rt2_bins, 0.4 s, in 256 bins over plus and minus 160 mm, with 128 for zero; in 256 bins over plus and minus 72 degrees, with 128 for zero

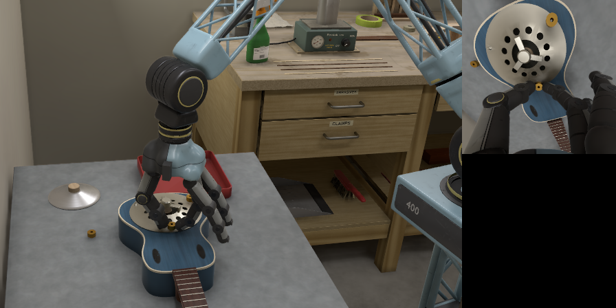R 608 -237 83, 1 1 -100, -82 57 0, 11, tips 0 -19 176, 30 102 173, 0 16 178, -30 104 172. Camera 1017 730 780, -42 -78 -46, -89 45 7

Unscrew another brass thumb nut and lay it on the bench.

0 128 128 131 128 128 128 255 128 128 128 128 128 128 128 128 128 128 128 128
